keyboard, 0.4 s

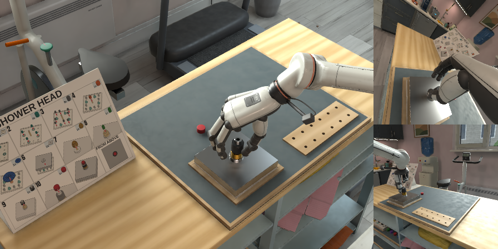R 131 1030 972, -14 99 -1, -98 -14 -13, 41, tips 23 38 176, 34 100 178, 9 100 178, -14 57 94, -30 55 85. Base. Camera 2008, 0 69 72, 100 0 0

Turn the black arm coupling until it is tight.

> a9 w21 q5 z5 thumb -1 -4 0
